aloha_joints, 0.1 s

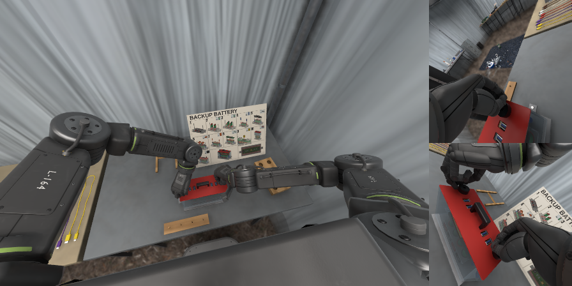R joints 44 49 -90 125 10 -60 67, 372 -85 145, 0 1 -100, 90 44 1, 0, tips 22 38 101, 20 47 105, 6 53 107, -8 36 47, -18 35 43. L joints 85 8 -128 86 112 -80 -146, 365 84 143, 0 -1 -100, 81 -59 0, 0, tips 20 -48 97, 20 -53 106, 5 -49 105, -8 -34 52, -18 -33 47. Torso joints 872. Base. Camera 123 -8 755, 60 -12 -79, -19 -98 0
[1.475, 0.143, -2.236, 1.503, 1.957, -1.394, -2.549, 0.00, 0.020, -0.048, 0.097, 0.020, -0.053, 0.106, 0.005, -0.049, 0.105, -0.008, -0.034, 0.052, -0.018, -0.033, 0.047, 0.761, 0.854, -1.571, 2.190, 0.176, -1.055, 1.163, 0.00, 0.022, 0.038, 0.101, 0.020, 0.047, 0.105, 0.006, 0.053, 0.107, -0.008, 0.036, 0.047, -0.018, 0.035, 0.043, 0.872, 0.000, 0.000, 0.000]

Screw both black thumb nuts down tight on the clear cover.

[1.471, 0.122, -2.236, 1.482, 1.951, -1.400, -2.555, 0.06, 0.013, -0.031, 0.104, 0.020, -0.048, 0.104, 0.005, -0.049, 0.105, -0.008, -0.034, 0.053, -0.018, -0.033, 0.048, 0.754, 0.863, -1.568, 2.187, 0.169, -1.066, 1.173, 0.04, 0.013, 0.031, 0.104, 0.020, 0.048, 0.104, 0.005, 0.047, 0.104, -0.008, 0.036, 0.049, -0.018, 0.035, 0.044, 0.872, 0.000, 0.000, 0.000]
